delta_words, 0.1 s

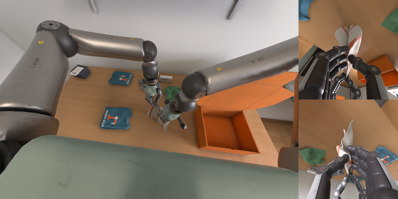R 95 528 229, -13 97 19, -82 0 -57, 0, tips 0 -6 143, 23 5 145, 0 11 147, -23 7 145. L 37 527 319, 14 97 -20, 82 0 57, 1, tips 0 8 144, 23 -8 146, 0 -11 146, -23 -7 146. Base. Head 7 57. Camera 1564, 0 84 54, 100 0 0

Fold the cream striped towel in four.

R right 2 up 1 away 8 ccw 8 close 1t500505498i500500500m500495498r500500500 L left 11 up 1 away 1 ccw 8 close 1t500498499i500500499m500502499r500501499 B500500500 E500500
